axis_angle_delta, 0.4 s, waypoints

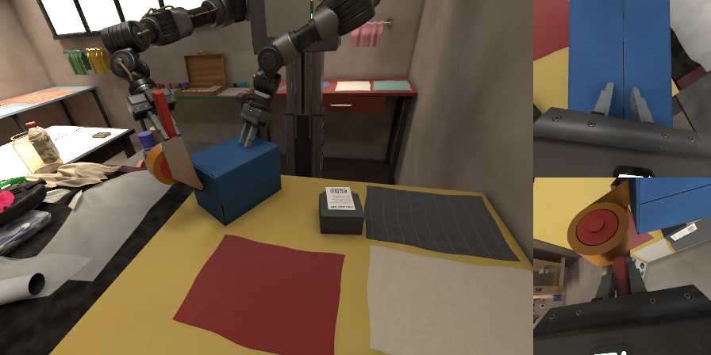R 753 -181 1122, 31 60 -74, -89 46 0, 22. L 542 -71 1008, 40 -32 -86, -63 -78 0, 31. Base. Camera 1247 280 1366, -78 -31 -54, -32 94 -8

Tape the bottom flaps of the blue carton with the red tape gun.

right position: -0.2 0.2 0.1; rotation: 0.01 -0.99 0.12 0.2; gripper: 0.0
left position: -0.2 0.2 -0.6; rotation: 0.70 0.70 -0.11 0.8; gripper: 3.0
base: 0.0 0.0 0.0
